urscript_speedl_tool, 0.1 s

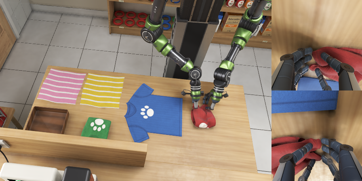R 426 1336 803, 21 98 -2, 8 1 100, 22, tips 0 -19 144, 12 20 146, -12 20 146. L 497 1336 796, -21 98 -2, 6 0 -100, 22, tips 0 19 144, 12 -20 146, -12 -20 146. Base. Camera 1356, 3 83 56, 100 -4 0

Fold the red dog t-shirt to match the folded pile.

speedl(in_tool([0.001, -0.015, 0.002, 0.00, 0.00, 0.00]), a=5) # right
rq_move(226) # right
set_thumb([0.000, 0.055, -0.018]) # right
set_index([0.000, -0.041, -0.013]) # right
set_middle([0.000, -0.042, -0.012]) # right
speedl(in_tool([0.002, 0.012, 0.000, 0.00, 0.00, 0.00]), a=5) # left
rq_move(255) # left
set_thumb([0.000, -0.033, -0.013]) # left
set_index([0.000, 0.025, -0.006]) # left
set_middle([0.000, 0.030, -0.005]) # left
set_base([0.000, 0.000, 0.00])
